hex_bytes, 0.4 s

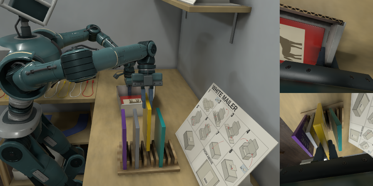R 36 427 768, 4 94 -34, 99 -1 10, 14. L -54 644 1296, 0 100 0, -19 0 98, 9. Base. Camera 664, 1 44 90, 100 -2 0

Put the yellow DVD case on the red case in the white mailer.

C487F75F37CC8177AAE9B800800800800800800F13800800800
